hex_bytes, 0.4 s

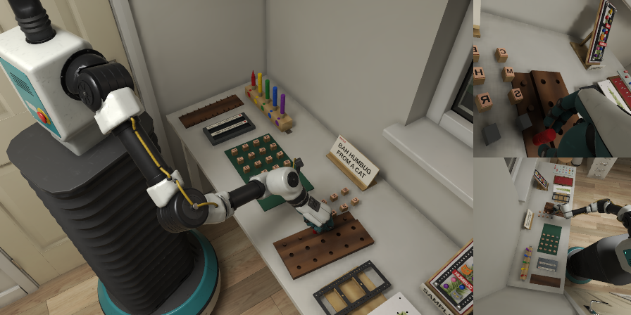R 178 1042 657, 0 100 1, 94 0 -35, 24, tips 15 27 124, 24 66 125, 6 65 125, -10 40 66, -22 39 60. Base. Camera 1850, -5 74 67, 100 7 0

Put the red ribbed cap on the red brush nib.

80680981D80B7F27F8E098018288008007C48008007B5801800800800800800800800800800
